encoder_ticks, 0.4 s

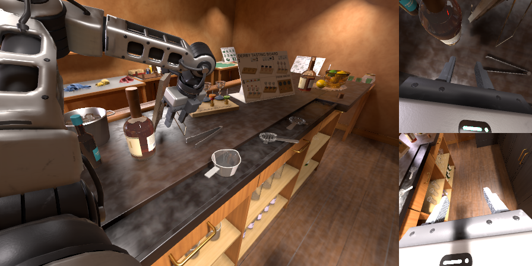R joints 112 64 -91 120 62 -64 -124, 530 -232 247, 84 12 -53, 14 -99 0, 76. L joints -20 124 13 103 -84 89 114, 378 488 141, -9 46 -88, 100 5 -7, 42. Torso joints 485. Base. Head 48 30. Camera 100 67 383, 58 64 -50, 74 -67 0
3326,2779,1010,3409,2758,1319,633,76,1826,3462,2193,3222,1091,3061,3347,42,485,0,0,2048,2593,2389

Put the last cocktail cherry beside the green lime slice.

3326,2778,1010,3408,2758,1319,633,76,1825,3462,2193,3221,1092,3060,3347,42,485,-127,0,2047,2591,2389
